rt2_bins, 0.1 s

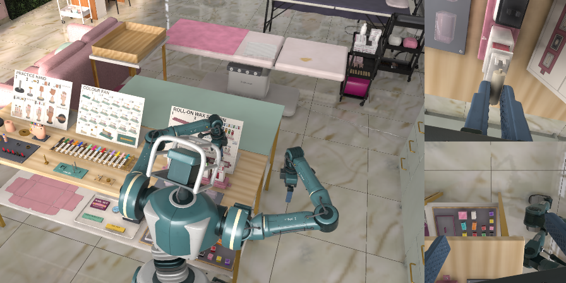R 377 -359 241, 0 -2 -100, -97 -23 0, 110. L 547 7 187, 0 -17 -99, 100 0 0, 13. Base. Camera -857 -374 1466, 74 23 -63, 32 -95 4

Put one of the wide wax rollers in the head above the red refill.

0 128 128 128 128 128 128 0 128 126 128 119 128 128 230 128 128 128
